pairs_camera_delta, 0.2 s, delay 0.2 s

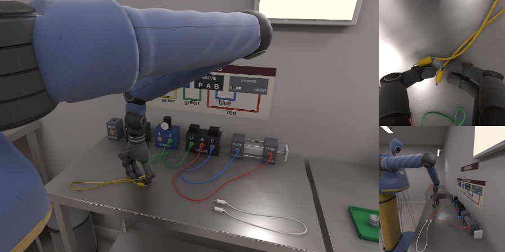R -199 216 1022, -2 91 42, -74 -30 60, 22, tips 0 -23 158, 15 22 160, -15 22 159. Base. Camera 636, 1 -90 -43

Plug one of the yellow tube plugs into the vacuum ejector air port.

position x=+0 y=+3 z=+1 rotation rx=-0.2 ry=+0.0 rz=+0.1 grip=-9 thumb thumb_x=+0 thumb_y=+5 thumb_z=+0 index index_x=+0 index_y=-4 index_z=-1 middle middle_x=+0 middle_y=-3 middle_z=-1 | base forward=+0 left=+0 turn_left=+0.0
